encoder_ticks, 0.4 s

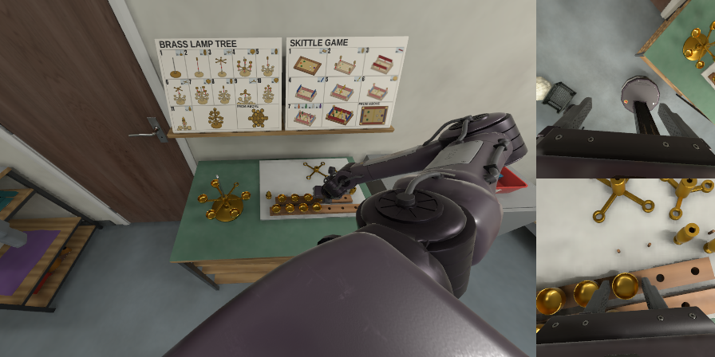R joints 58 92 -111 102 -20 -26 133, 328 -544 47, 30 -28 -91, -68 -73 0, 52. L joints 162 38 -136 110 -81 50 144, 416 231 503, 0 0 -100, 0 -100 0, 110. Torso joints 845. Base. Head -39 50. Camera 114 -50 752, 50 -40 -77, -62 -78 0
2708,3099,785,3208,1821,1755,3561,52,3886,2476,496,3304,1127,2614,3683,110,845,0,0,2048,1608,2617

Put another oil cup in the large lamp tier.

2706,3100,783,3211,1829,1751,3559,30,3886,2477,496,3304,1127,2614,3683,110,845,0,0,2048,1608,2617
